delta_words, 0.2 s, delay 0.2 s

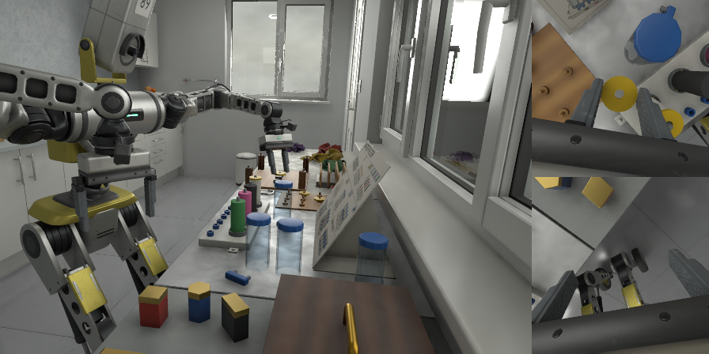R -263 239 627, 0 100 0, -72 0 -69, 110. L 57 271 1205, 17 94 -29, -86 0 -51, 42. Base. Camera 420, 1 24 97, 100 -3 0

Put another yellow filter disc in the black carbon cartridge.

R right 0 L left 59 up 21 near 58 cw 18 close 10 B500500500
